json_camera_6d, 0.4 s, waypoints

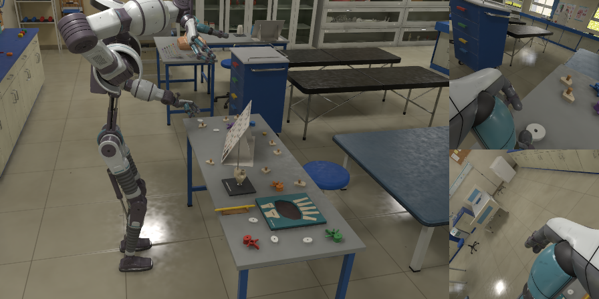R -25 -415 1639, 90 44 -1, -37 75 -54, 119, tips 21 -14 152, 30 130 154, 6 130 155. L -206 -249 2993, 61 79 4, -46 39 -80, 24, tips 24 -27 134, 25 -89 135, 8 -55 93. Base. Camera 1210, 3 -89 -46
{"right": {"position": [-0.025, -0.415, 1.639], "rotation": [0.230, -0.491, -0.840, -0.371, 0.754, -0.542], "gripper": 0.119, "thumb": [0.021, -0.014, 0.152], "index": [0.030, 0.130, 0.154], "middle": [0.006, 0.130, 0.155]}, "left": {"position": [-0.206, -0.249, 2.993], "rotation": [0.647, -0.467, -0.603, -0.459, 0.393, -0.797], "gripper": 0.024, "thumb": [0.024, -0.027, 0.134], "index": [0.025, -0.089, 0.135], "middle": [0.008, -0.055, 0.093]}, "base": [0.000, 0.000, 0.000]}

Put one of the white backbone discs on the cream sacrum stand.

{"right": {"position": [-0.025, -0.415, 1.639], "rotation": [0.230, -0.491, -0.840, -0.371, 0.754, -0.542], "gripper": 0.119, "thumb": [0.021, -0.014, 0.152], "index": [0.030, 0.130, 0.154], "middle": [0.006, 0.130, 0.155]}, "left": {"position": [-0.176, -0.206, 2.992], "rotation": [0.651, -0.460, -0.604, -0.459, 0.395, -0.796], "gripper": 0.024, "thumb": [0.024, -0.028, 0.134], "index": [0.025, -0.090, 0.135], "middle": [0.008, -0.054, 0.093]}, "base": [0.000, 0.000, 0.000]}
